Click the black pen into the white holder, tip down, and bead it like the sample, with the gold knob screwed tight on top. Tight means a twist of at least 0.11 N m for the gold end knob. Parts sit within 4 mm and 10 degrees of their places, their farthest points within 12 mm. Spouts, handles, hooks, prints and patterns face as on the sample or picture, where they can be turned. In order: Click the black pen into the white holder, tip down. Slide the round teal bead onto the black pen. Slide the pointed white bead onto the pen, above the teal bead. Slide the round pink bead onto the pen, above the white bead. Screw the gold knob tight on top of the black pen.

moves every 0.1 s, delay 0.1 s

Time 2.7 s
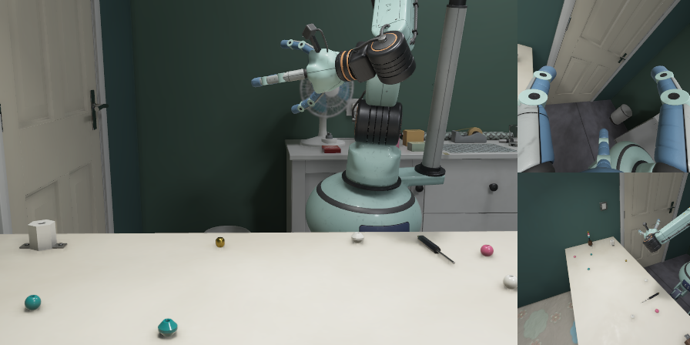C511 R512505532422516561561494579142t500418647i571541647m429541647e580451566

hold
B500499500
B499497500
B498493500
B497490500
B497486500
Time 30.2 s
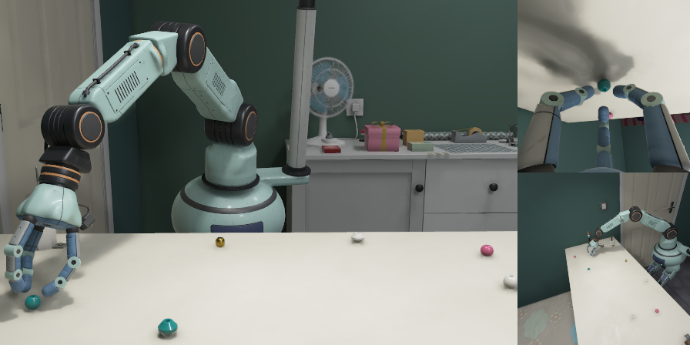C511 R414579430483588455566477429033t500475646i521512647m479512646e457490530

R500510500
R500505500
R500505500
Rt500499501
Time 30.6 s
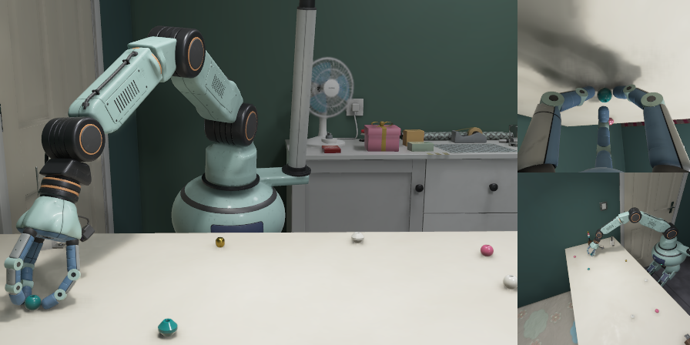C511 R414582430483588455566476429032t500477646i520513646m479512646e456491530

Rt500503501i497497500m504498500
hold
Rt500503501
Rt500503500i497497500m504498500
Rt500503501i497497501
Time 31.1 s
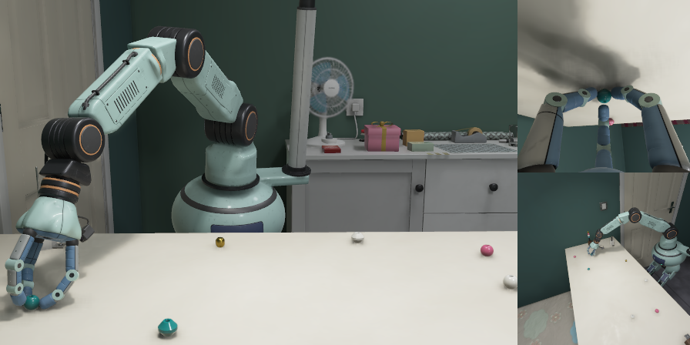C511 R414582430483588455566477429024t500481646i517511646m483510646e456491530

Rt500499500i501500500m504498500
Rm504498500
Rt500498500m504498500
Rm504498500
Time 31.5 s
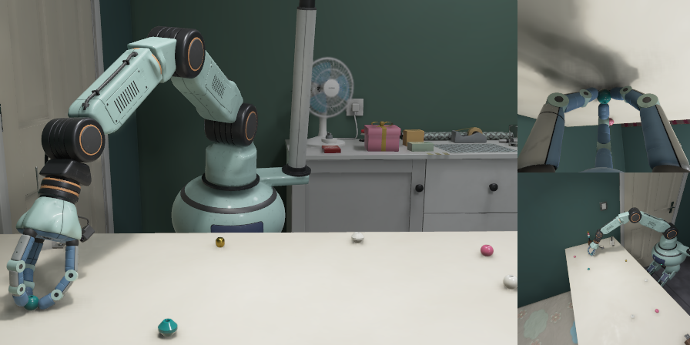C511 R414582430483588455566477429020t500482646i516510646m486508646e456492530

Ri500499500m501499500
Rt500502499i495496498m504497497
Rt500505498i492495496m507496495
Rm507496496
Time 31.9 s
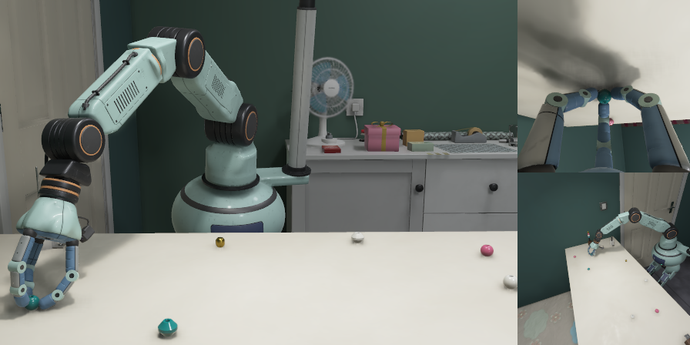C511 R414582430483588455566477429018t500482645i516510646m488507646e456492530

Ri493496497
hold
hold
R501497501
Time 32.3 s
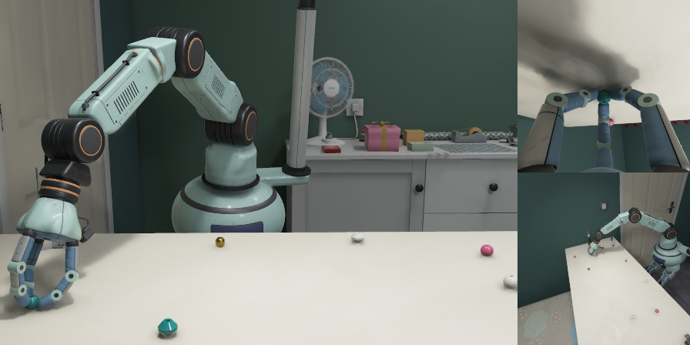C511 R414582430483588455566477429017t500482645i516510645m488507646e456492530

R500488503499501500500
R496476512498503501500t500504499i495496498m504498498
R492467523498506501500t500503500i497497499m503498499
R488465535498508501500t500503499
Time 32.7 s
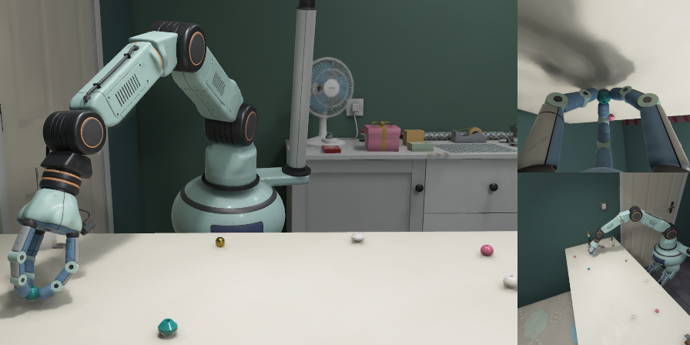C511 R413577432481587454565476428017t500482645i516510646m489506646e457487532

R486467543498510501500i495497498m504498498
R484468547498511501500
R485469547498511500500t500504498i494496497
R484469547499511500500t500505498m505497497
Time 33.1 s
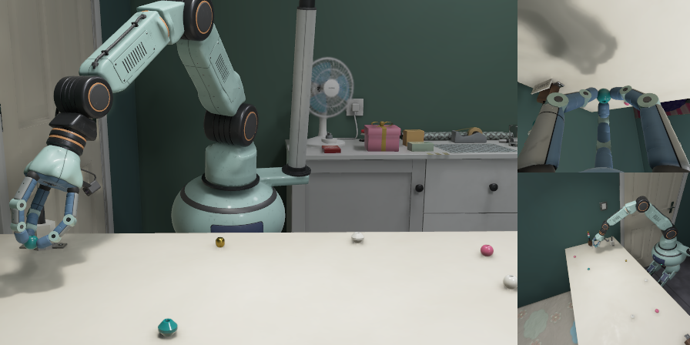C511 R406561453473585454553473419018t500482646i516509646m489506646e462466550

R484469546500511500500i493496497
R484469547501512499500
R484470547502512499500
R483472548503513498500
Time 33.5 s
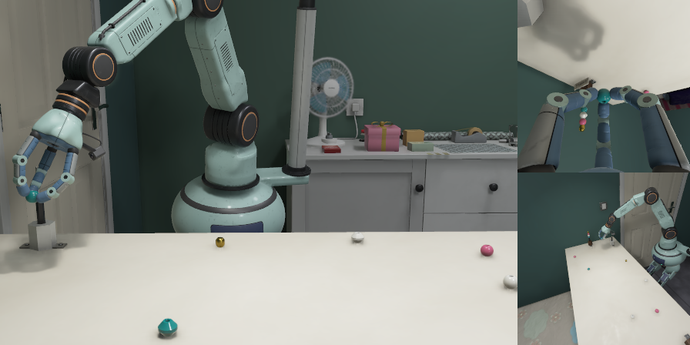C511 R401549471467584458540472413017t500482646i516509646m489506646e465457561

R483475548503514498500
R483481546503513498500
R485487541503512498500
R489494530503509499500
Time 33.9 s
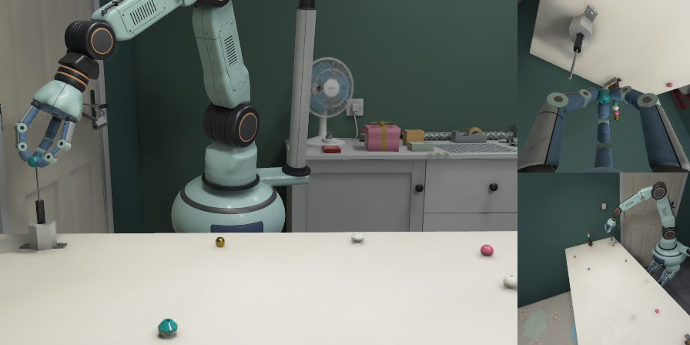C511 R393538494462587468520474405017t500482646i516509646m489506646e471450574

R493498518502505499500
R497499508i496496498m503498499
R499499503501500500500t500503498i497496498m502499499
hold
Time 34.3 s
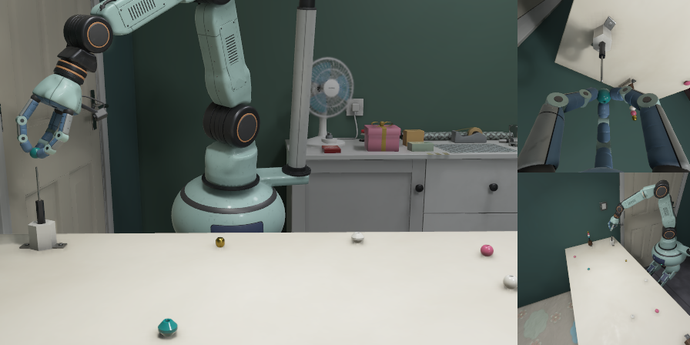C511 R391536501461588472513475404017t500482646i516509646m488506646e471449576

hold
Ri496497498
hold
hold
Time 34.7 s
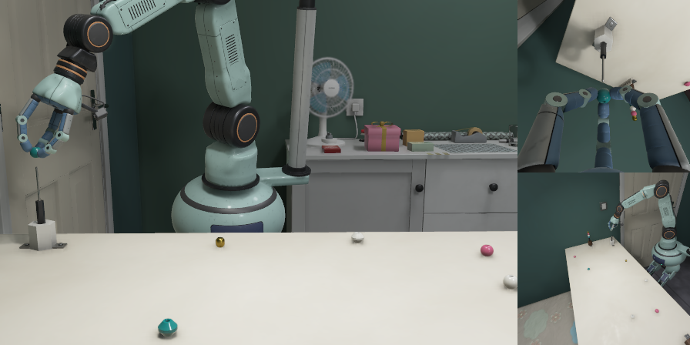C511 R391536502461588473514476404018t500481645i516509646m488506646e471449576

R499503500501500500500
R499507500
R499510499501500499500
R499512500
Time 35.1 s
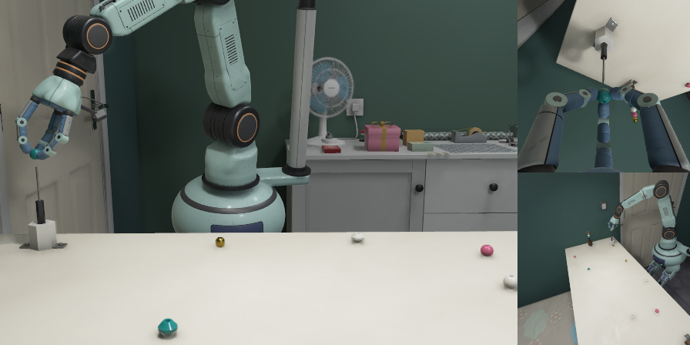C511 R390538502461588474513477404018t500481645i516509646m488506646e470450574

R499512500501500500500
R500512500
R500514500
R500517500
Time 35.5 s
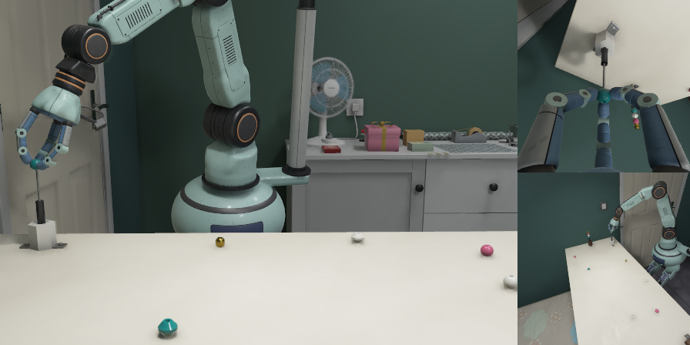C511 R390543502461589475513478403018t500481645i516509646m488506646e469451573

R500520500
R500522500
R500522500
R500519500
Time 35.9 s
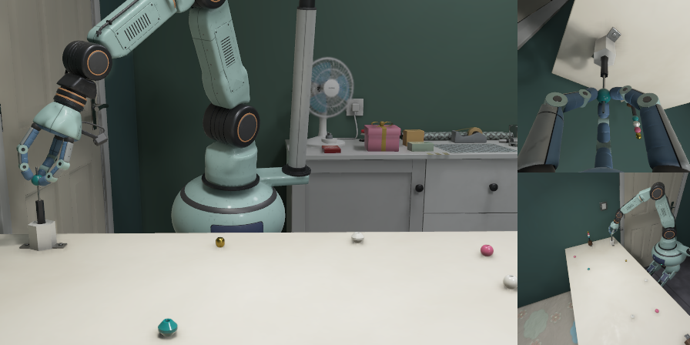C511 R390552501461589475513478403018t500481645i516509646m488506646e466452570

R500513500
R501509501m502498499
hold
R500501500
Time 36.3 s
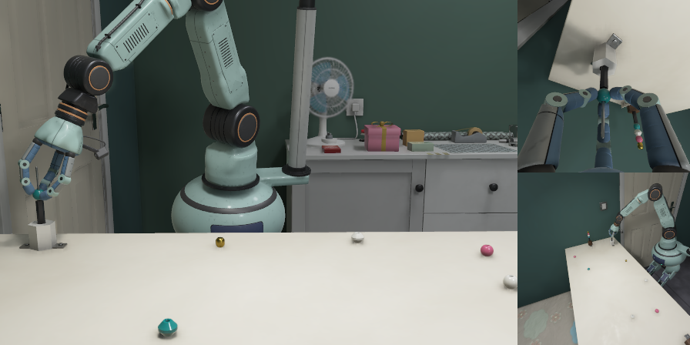C511 R390558502461589475513478403018t500481645i516509646m488506646e465454568

hold
hold
hold
Rt500503499i497498498m501499499
R500499500t500501500i499499500m501500500
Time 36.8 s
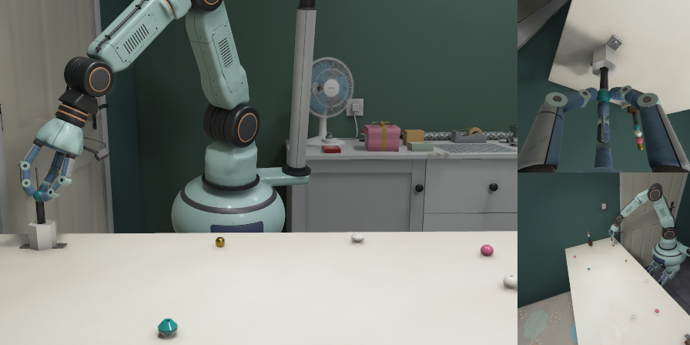C511 R390558502461589475513478403018t500481645i516509646m488506646e465454567

Rt500499500i501501500m499501500
R500498500t500497500i503501500m497502500
R500494500499500501500t500495500i505502500m495502500
R500487500498500502500t500493500i505503500m491505500
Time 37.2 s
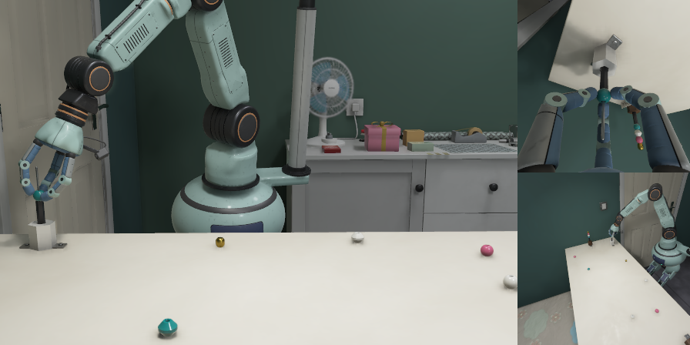C511 R390558502461589475513478403021t500480646i517510646m487507646e465454568

R500474501496500503500t500497501
R501462501494500505500t500498501m495504501
R505458501493500505500i501501501
R512462500494499505500
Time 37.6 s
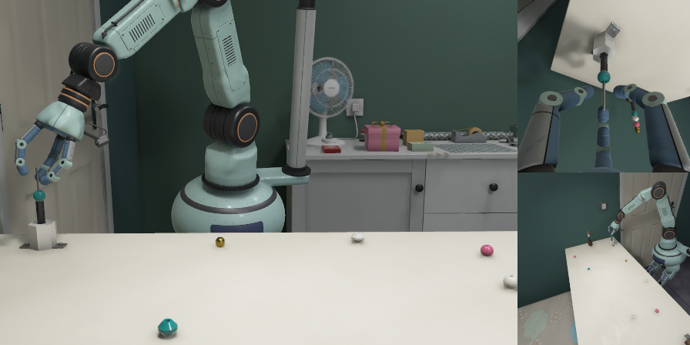C511 R390544502456584468515472405034t500474646i522513646m479512646e472449576

R526476500497497503500m499501500
R540491501499495501500
R550503502501494500500
R554509502502493499500
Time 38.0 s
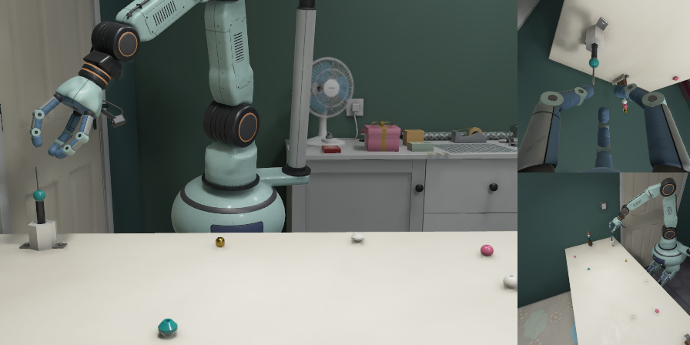C511 R404536502455581462521469407036t500474647i523513647m478513647e482445586

R556512502502492498500
R556513502502491498500
R556513503502490498500
R556514503501490498500
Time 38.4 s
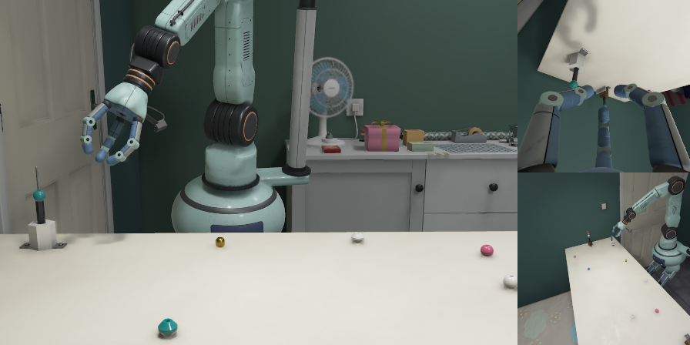C511 R425540502460582460530471409036t500474647i523513647m477513647e486444592

R557514502501489498500
R557514502502488498500
R556514502502488497500
R557514502502487497500
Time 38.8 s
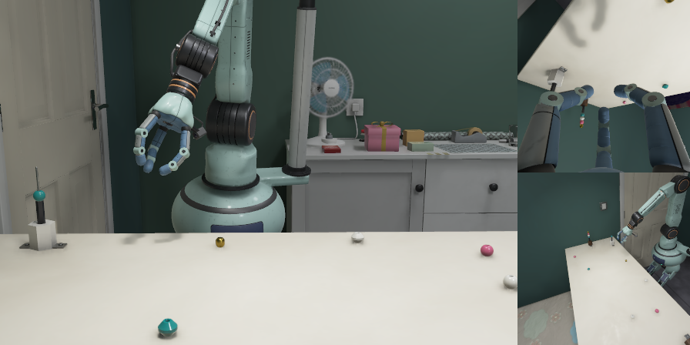C511 R452547503469584455545472415036t500474647i523513647m477513647e486443600

R557514502502487498500
R557514502502487498500
R557515502502486498500
R557515502502486498500
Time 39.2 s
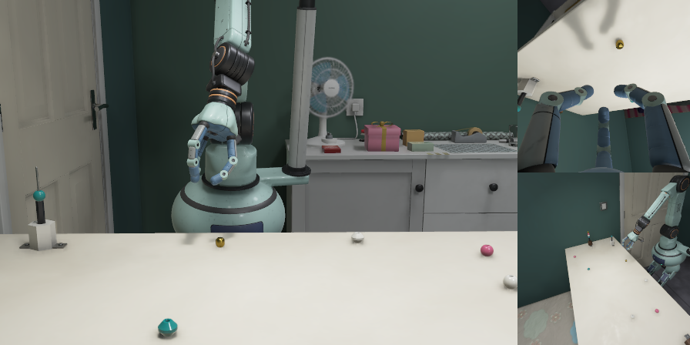C511 R477552504480586453560473425036t500474647i523513647m477513647e484443599

R557514503502487499500
R556514503502487499500
R557515502502487499500
R556515502501488500500
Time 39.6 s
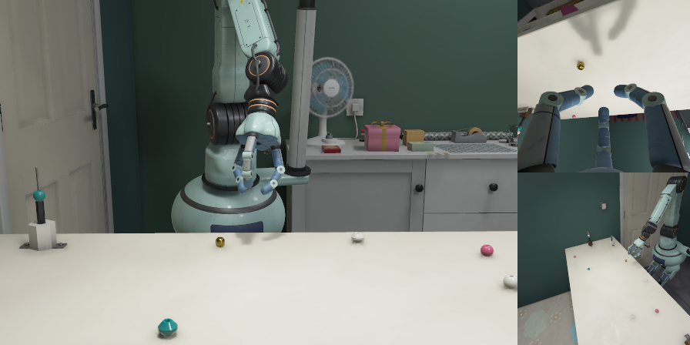C511 R502558505489587452573474437036t500474647i523513647m477513647e485444591

R557514502501488500500
R556514502500489500500
R556515502499490499500
R555516502499490499500
